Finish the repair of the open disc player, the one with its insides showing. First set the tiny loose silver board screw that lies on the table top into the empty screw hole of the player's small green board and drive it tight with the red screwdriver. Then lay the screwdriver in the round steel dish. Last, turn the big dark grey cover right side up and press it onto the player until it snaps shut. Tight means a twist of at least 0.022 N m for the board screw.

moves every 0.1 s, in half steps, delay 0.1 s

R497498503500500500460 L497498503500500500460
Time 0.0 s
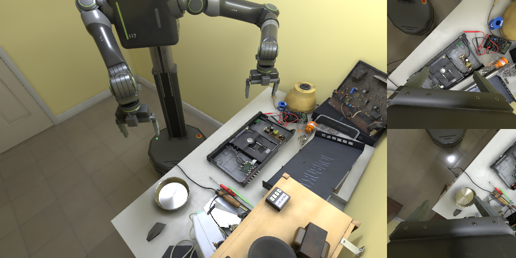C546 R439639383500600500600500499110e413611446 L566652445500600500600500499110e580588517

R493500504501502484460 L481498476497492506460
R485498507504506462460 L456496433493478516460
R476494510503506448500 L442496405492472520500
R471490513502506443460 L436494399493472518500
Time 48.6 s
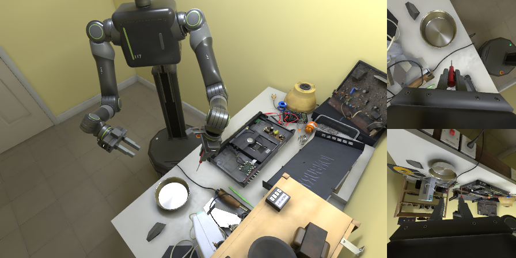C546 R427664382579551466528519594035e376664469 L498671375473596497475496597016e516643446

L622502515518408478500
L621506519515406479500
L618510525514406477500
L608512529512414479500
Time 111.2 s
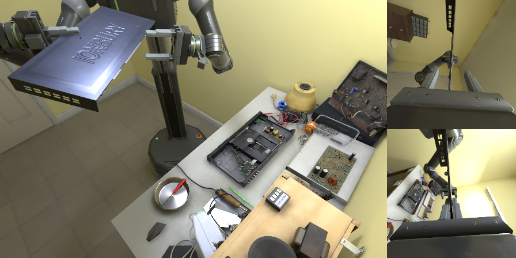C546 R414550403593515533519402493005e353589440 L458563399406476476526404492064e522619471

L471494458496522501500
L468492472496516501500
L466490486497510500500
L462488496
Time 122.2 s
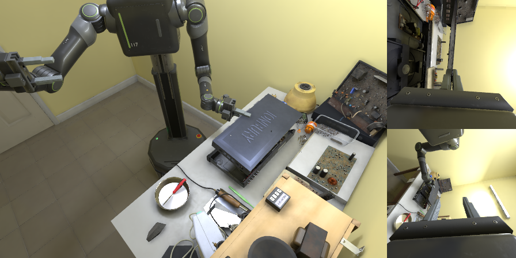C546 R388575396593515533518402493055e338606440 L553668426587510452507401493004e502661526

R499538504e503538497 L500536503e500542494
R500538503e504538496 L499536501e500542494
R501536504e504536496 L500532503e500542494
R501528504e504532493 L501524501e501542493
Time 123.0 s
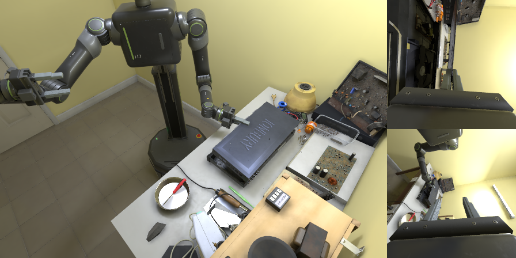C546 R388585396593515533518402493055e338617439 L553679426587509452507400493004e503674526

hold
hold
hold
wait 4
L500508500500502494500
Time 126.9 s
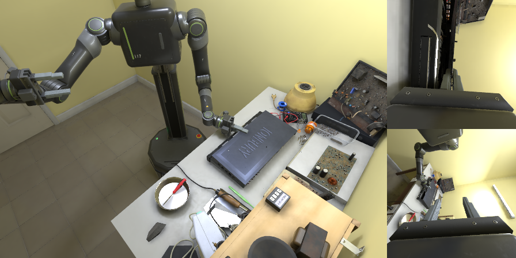C546 R388585396593515533518402493055e338617439 L552693426586507450504400494014e502674526

L499498504
L493498510
L488498516
L483498520
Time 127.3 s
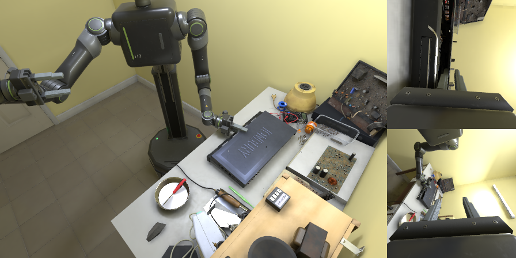C546 R388586396593515533518402493055e338617439 L551693428586506450504400495014e500674527

L482498522
L482498522
L483498523
L481498523
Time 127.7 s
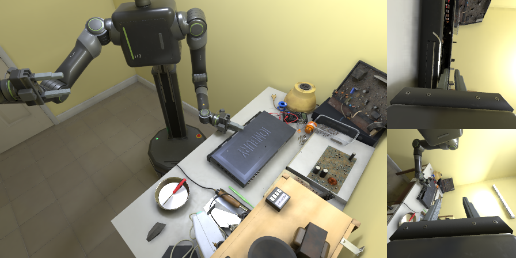C546 R388586397593515533518402493055e338617439 L547693432586506450504400495014e497673530

L482498522
L481498523
L483498520
L490500513
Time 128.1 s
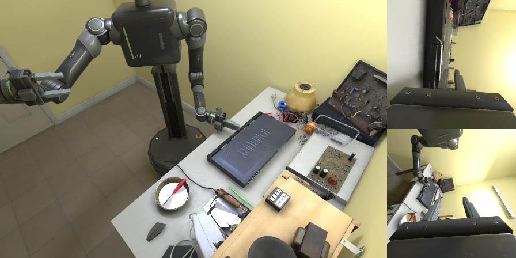C546 R388585397593515533518402493055e338617439 L543693437586506450504400495014e490672535

L499500504
hold
hold
hold
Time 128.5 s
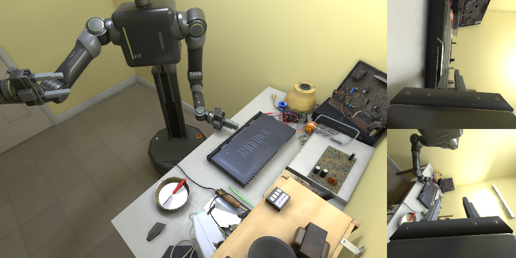C546 R388586397593515533518402493055e338617439 L542693437586506450504400495014e490672536

hold
L501502501
hold
hold
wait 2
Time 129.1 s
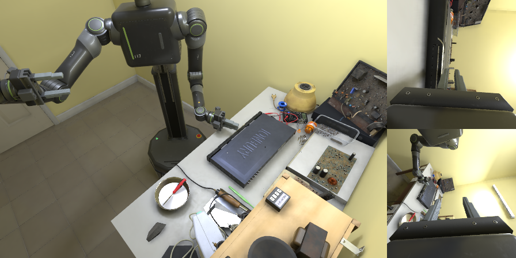C546 R388586397593515533518402493055e338617439 L542694437586506450504400495014e490672535

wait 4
L503468500500500503486
L507442496503498506500
L517458483509498517500
L529486467516500529500
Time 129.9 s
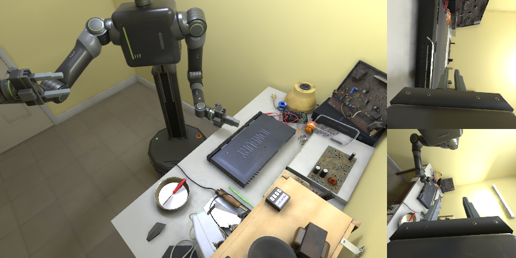C546 R388585397593515533518402493055e338617439 L544686435586513451510401492007e491672535

L537504456522500538500
L536514451525500543500
L535518450525502543500
L533518454525502543500
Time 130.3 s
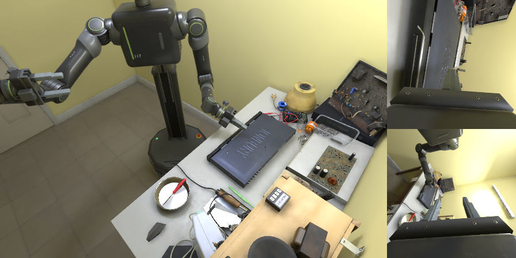C546 R388586396593515533518402493055e338617439 L552688424577546455539411475000e512673521

L530516460525500541500
L524518467520500534500
L514522480512500522500
L506526491506500511500
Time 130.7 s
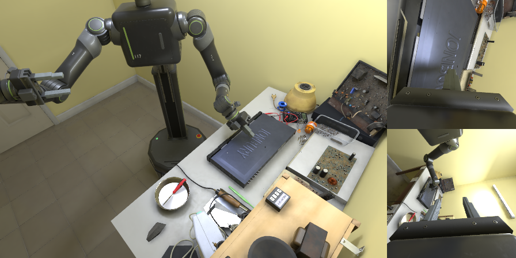C546 R388585396593515533518402493055e338617439 L557692417563568463558427464000e528669510

L501524499
L499520501
L500516503
L500514503
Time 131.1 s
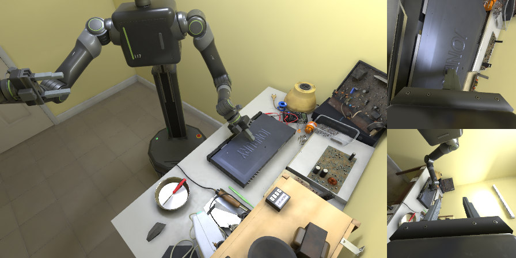C546 R388585397593515533518402493055e338617440 L558697416561571464560429463000e529669509

L500512503
L500516503
L500522503
L500526503
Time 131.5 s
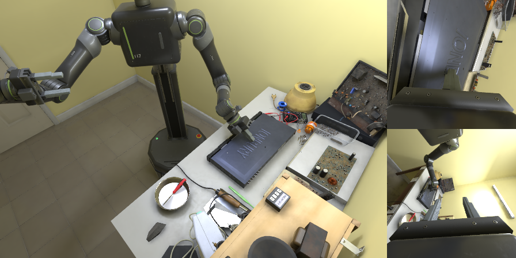C546 R387585397593515533518402493055e338617439 L558698416562569463559428464000e528669509

L500530503
L500534503
L500536503
hold
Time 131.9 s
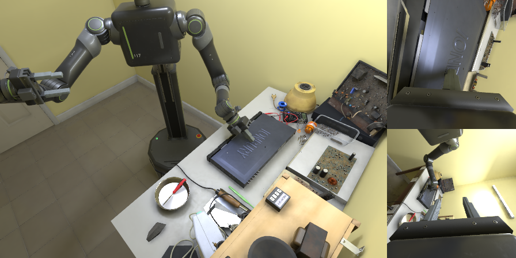C546 R387585397593515533518402493055e338617439 L558698416563568463558426464000e527669509

hold
hold
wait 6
L501512501
L500488503
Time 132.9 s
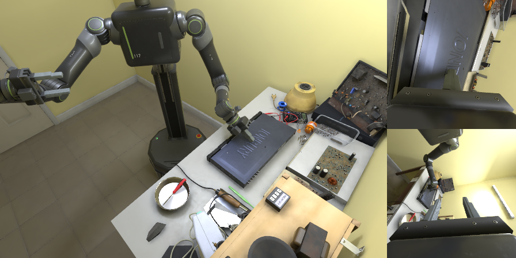C546 R387585397593515533518402493055e339617439 L558698416564568463558427464000e528669508

L497466503
L493444507500500503540
L485430521499500501540
R497498509 L478426529500500500540
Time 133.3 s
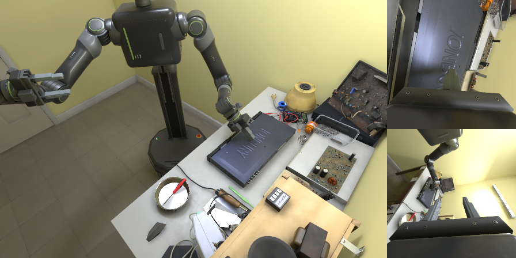C546 R388586396593515533518402493055e338617439 L557691416561571465560429463000e531668508

L469424534500500500540
L465422539500500500540
L462422542500498500540
L465426539500498500531
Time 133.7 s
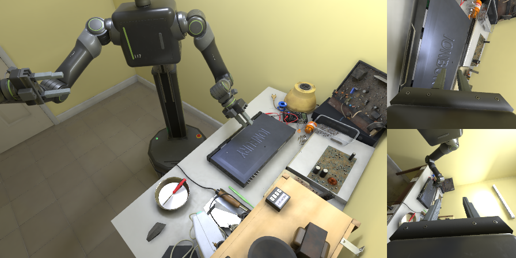C546 R388585397593515533518402493055e338617440 L551674424561571464560429463035e532667508

L479454524
L495484511
hold
hold
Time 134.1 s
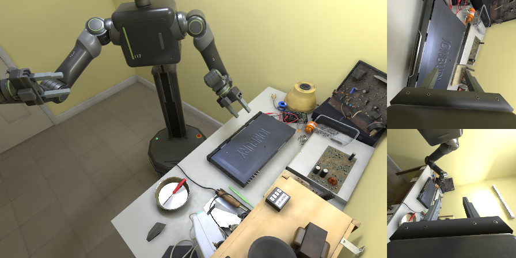C546 R388585397593515533518402493055e338617439 L546664429561571464560429463066e530668506

hold
hold
hold
hold
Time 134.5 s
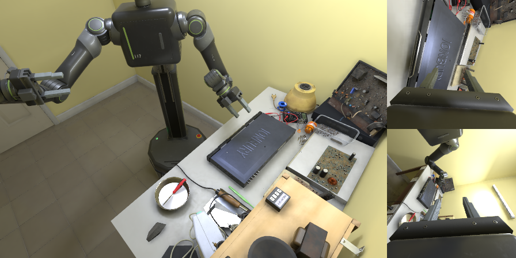C546 R388585397593515533518402493055e338617439 L546664429561571465560429463066e530668506

hold
hold
hold
hold
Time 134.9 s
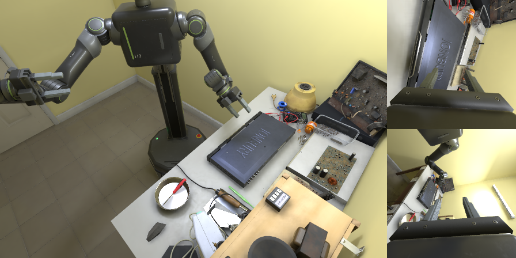C546 R388585397593515533518402493055e338617439 L546664429561571465560429463066e530668506

done
